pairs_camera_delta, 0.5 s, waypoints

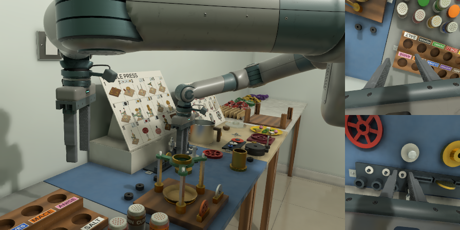R 39 162 1226, -5 97 22, -49 17 -85, 30. L -234 90 711, -5 97 22, -7 22 -97, 70. Base. Camera 449, 5 -97 -22

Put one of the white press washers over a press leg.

R: position x=+0 y=+2 z=+0 grip=-30 | L: position x=+0 y=+0 z=+0 | base forward=+0 left=+0 turn_left=+0.0
